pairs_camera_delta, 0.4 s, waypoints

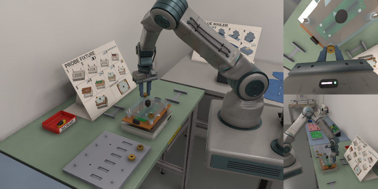R 16 -4 1277, 0 88 48, -89 22 -40, 26. Base. Camera 725, 0 -88 -48

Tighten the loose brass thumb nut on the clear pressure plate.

position x=+1 y=+3 z=+1 rotation rx=-0.5 ry=+0.9 rz=-0.1 grip=+16 | base forward=+0 left=+0 turn_left=+0.0
